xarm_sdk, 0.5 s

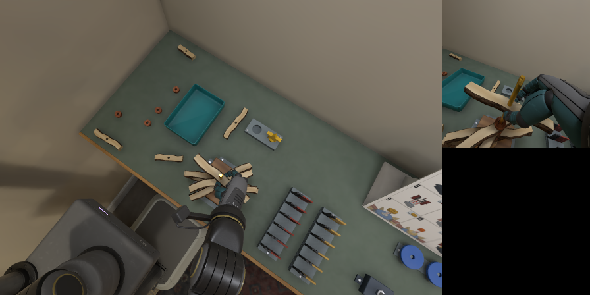R 448 -123 247, 8 42 -90, 98 -18 0, 8, tips 13 24 104, 14 52 105, 6 38 52. Base. Camera 417 -138 729, 19 13 -97, 57 -82 0
arm.set_servo_cartesian([448.2, -123.1, 247.0, 179.8, -25.2, 79.8])
arm.set_gripper_position(84)
arm.move_thumb(12.9, 24.4, 104.1)
arm.move_index(13.5, 52.4, 104.8)
arm.move_middle(5.7, 37.5, 52.3)
base.move(0.0, 0.0, 0.0)

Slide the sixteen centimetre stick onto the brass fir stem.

arm.set_servo_cartesian([447.5, -122.0, 191.0, 179.8, -25.2, 79.9])
arm.set_gripper_position(0)
arm.move_thumb(13.4, 31.9, 102.1)
arm.move_index(14.0, 44.9, 102.3)
arm.move_middle(5.6, 37.5, 52.3)
